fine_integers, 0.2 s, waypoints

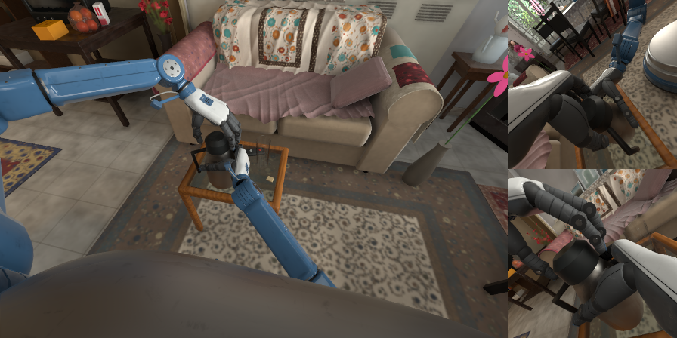R 680 299 147, 33 90 -30, 94 -34 -1, 136, tips 21 -15 175, 29 147 177, 6 149 178, -18 150 173, -40 147 146. L 672 285 232, 1 0 -100, 0 100 0, 110, tips 21 -1 176, 30 -132 178, 6 -132 178, -18 -133 172, -40 -134 152. Camera 131 20 764, 63 14 -76, 22 -98 0
67982,29878,14689,-17268,-11977,-12533,13630,2102,-1547,17525,2950,14726,17735,592,14897,17769,-1794,15015,17305,-3981,14684,14597,67164,28544,23172,23,31324,14,11019,2078,-61,17627,2951,-13212,17791,584,-13207,17760,-1819,-13269,17231,-3959,-13449,15219

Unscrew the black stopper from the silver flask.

67985,29858,14709,-17270,-11981,-12533,12377,2120,-440,17655,2990,14461,17727,593,14073,17764,-1790,14378,17308,-3981,14434,14747,67218,28328,23172,-156,31339,49,9630,2117,-905,17627,2947,-12446,17790,586,-12496,17759,-1816,-12441,17229,-3959,-12971,15419
